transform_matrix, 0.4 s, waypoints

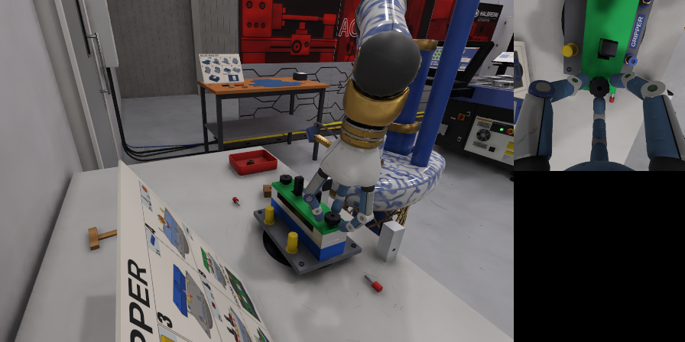R 538 208 122, -5 -17 -98, -79 60 -6, 32, tips 0 -24 146, 20 12 147, -21 12 147. Base. Camera 899 411 394, -60 -67 -44, -75 66 2
matrix: -0.606 -0.794 -0.051 0.538 -0.779 0.605 -0.166 0.208 0.162 -0.061 -0.985 0.122; gripper: 0.032; thumb: 0.000 -0.024 0.146; index: 0.020 0.012 0.147; middle: -0.021 0.012 0.147
base: 0.000 0.000 0.000

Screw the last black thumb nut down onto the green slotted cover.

matrix: -0.046 -0.998 -0.047 0.537 -0.985 0.053 -0.161 0.208 0.164 0.039 -0.986 0.123; gripper: 0.022; thumb: 0.000 -0.019 0.147; index: 0.018 0.011 0.147; middle: -0.015 0.008 0.147
base: 0.001 0.000 0.000
